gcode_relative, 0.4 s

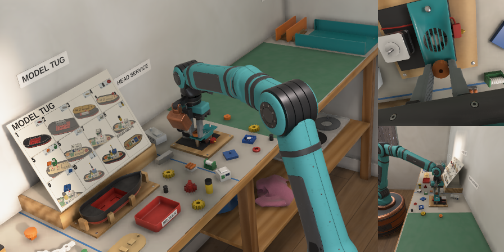R 832 15 69, 0 0 -100, -89 -46 0, 25. Camera -713 709 1051, 80 -35 -49, -46 -88 -12

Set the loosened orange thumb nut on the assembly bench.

G91 G1 X-0.1 Y-0.4 Z1.1 A0.1 B-0.1 C30.3 S19.7
